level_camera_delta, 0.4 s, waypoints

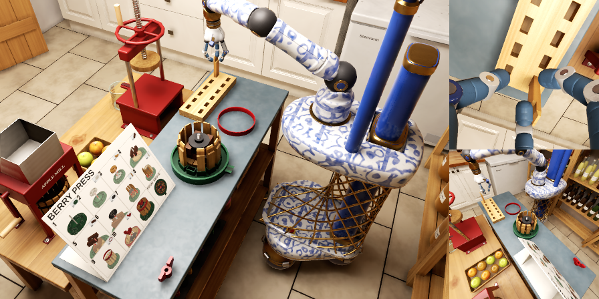R -22 969 1439, 8 100 -5, -81 9 58, 32, tips 0 -24 146, 21 12 146, -21 12 146. Base. Camera 1164, 1 74 67, 100 -1 0

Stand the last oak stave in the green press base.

R499523583500486501500t500499500i500500500m500500500 B500500500
